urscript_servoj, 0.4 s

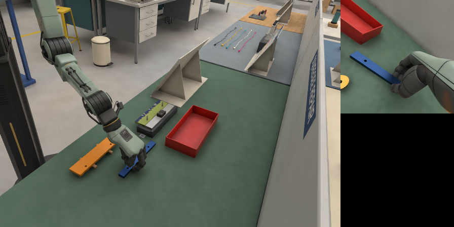R joints 74 18 68 16 -52 -27, 310 -562 21, 0 0 -100, 61 -79 0, 21, tips 19 36 148, 30 76 150, 8 75 150, -14 52 67. Torso joints 825. Base. Camera 118 -1179 712, 38 72 -57, 91 -41 10
servoj([1.2853, 0.3088, 1.1859, 0.2790, -0.9053, -0.4784])
rq_move(209)
set_thumb([0.019, 0.036, 0.148])
set_index([0.030, 0.076, 0.150])
set_middle([0.008, 0.075, 0.150])
set_ring([-0.014, 0.052, 0.067])
set_torso([0.825])
set_base([0.000, 0.000, 0.0000])

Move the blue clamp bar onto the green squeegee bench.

servoj([1.3081, 0.2902, 1.2946, 0.3496, -0.9884, -0.5874])
rq_move(198)
set_thumb([0.020, 0.032, 0.148])
set_index([0.030, 0.079, 0.150])
set_middle([0.008, 0.079, 0.150])
set_ring([-0.013, 0.051, 0.070])
